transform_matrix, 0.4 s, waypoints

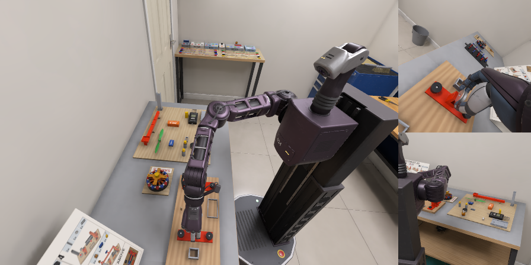R 511 193 933, 0 -1 -100, 24 97 -1, 24, tips 13 20 104, 20 57 105, 5 58 105, -8 36 47, -18 35 42. Base. Camera 575 438 1614, -17 -73 -66, -98 19 4
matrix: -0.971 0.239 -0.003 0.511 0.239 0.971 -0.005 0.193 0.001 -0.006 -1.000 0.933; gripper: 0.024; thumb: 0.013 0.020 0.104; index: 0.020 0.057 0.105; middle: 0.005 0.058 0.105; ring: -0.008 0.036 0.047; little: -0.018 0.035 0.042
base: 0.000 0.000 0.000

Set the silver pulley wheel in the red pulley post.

matrix: -0.971 0.239 -0.003 0.511 0.239 0.971 -0.005 0.192 0.001 -0.006 -1.000 0.919; gripper: 0.010; thumb: 0.014 0.030 0.103; index: 0.019 0.052 0.104; middle: 0.005 0.053 0.104; ring: -0.008 0.035 0.047
